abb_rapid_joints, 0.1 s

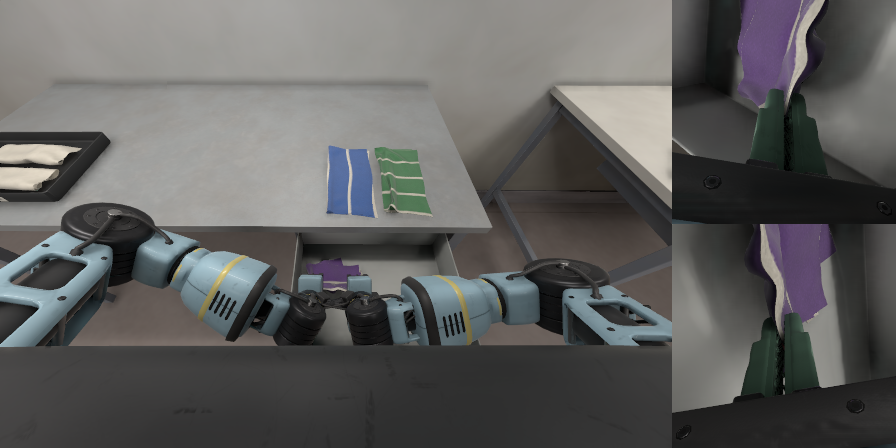R joints 77 24 -102 118 10 -88 11, 389 -42 721, 58 7 -81, 82 1 58, 4. L joints 94 18 -120 118 17 -83 28, 392 46 723, 58 -7 -81, -81 1 -58, 3. Torso joints 412. Base. Head 0 55. Camera 183 0 1307, 57 0 -82, 0 -100 0
T_ROB_R: MoveAbsJ [76.9,23.8,-102.1,118.0,9.6,-87.7,11.2], vmax, fine, tool0;
T_ROB_R: g_MoveTo 3.6;
T_ROB_L: MoveAbsJ [94.0,18.4,-119.7,118.4,17.4,-83.4,28.4], vmax, fine, tool0;
T_ROB_L: g_MoveTo 3.3;
Set_torso [412.1];
Set_base [0.0,0.0,0.0];
Set_head [-0.1,55.0];

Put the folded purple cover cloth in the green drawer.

T_ROB_R: MoveAbsJ [76.4,23.9,-102.0,117.8,10.1,-87.5,11.2], vmax, fine, tool0;
T_ROB_R: g_MoveTo 0.3;
T_ROB_L: MoveAbsJ [93.4,18.4,-119.6,118.0,17.9,-83.1,28.5], vmax, fine, tool0;
T_ROB_L: g_MoveTo 0.0;
Set_base [0.0,0.1,0.0];
Set_head [0.0,55.0];
